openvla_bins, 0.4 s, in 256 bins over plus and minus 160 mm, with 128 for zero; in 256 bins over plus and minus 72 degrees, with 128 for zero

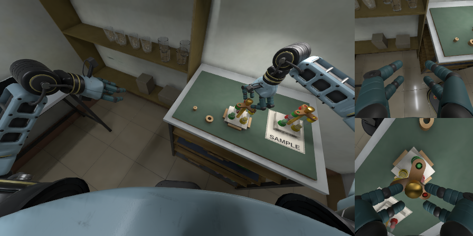R 335 -66 541, -3 53 85, -32 -80 50, 34, tips 19 -25 109, 19 25 109, -19 24 109, -19 -25 109. L -251 -110 486, 37 -6 93, 83 47 -30, 43, tips 19 29 131, 19 -30 131, -19 -29 131, -19 29 131. Base. Camera 552, 0 -54 -84

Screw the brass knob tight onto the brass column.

128 128 128 128 128 129 50 128 135 128 128 122 128 128 124 128 128 134 128 128 128 128 128 128 128 97 128 128 128 128 128 128 128 128 128 128 128 128 128 128 128
